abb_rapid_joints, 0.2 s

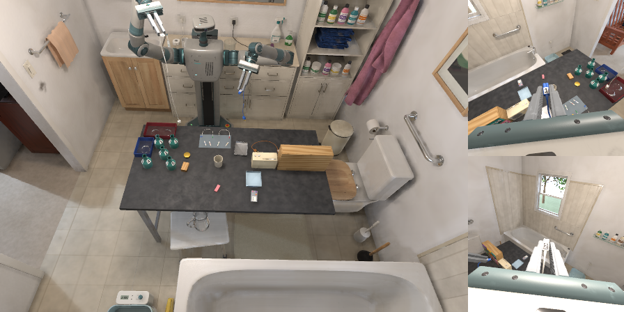R joints 127 21 -36 65 -110 98 16, 633 -156 905, 81 47 -35, 50 -86 0, 17. L joints 124 61 -82 114 -84 76 34, 603 272 539, 67 -32 -67, -42 -91 0, 17. Torso joints 695. Base. Camera 1897 174 1592, -59 4 -81, 1 100 4
T_ROB_R: MoveAbsJ [126.7,21.2,-36.1,65.1,-109.6,97.6,16.4], vmax, fine, tool0;
T_ROB_R: g_MoveTo 17.2;
T_ROB_L: MoveAbsJ [124.3,61.1,-81.6,113.6,-84.1,76.4,33.6], vmax, fine, tool0;
T_ROB_L: g_MoveTo 17.1;
Set_torso [695.3];
Set_base [0.0,0.0,0.0];

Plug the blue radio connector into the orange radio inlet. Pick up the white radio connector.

T_ROB_R: MoveAbsJ [126.7,21.2,-36.1,65.0,-109.6,97.5,16.3], vmax, fine, tool0;
T_ROB_R: g_MoveTo 0.0;
T_ROB_L: MoveAbsJ [124.3,61.0,-81.6,113.6,-84.1,76.3,33.6], vmax, fine, tool0;
T_ROB_L: g_MoveTo 0.0;
Set_base [-0.3,63.7,-0.1];
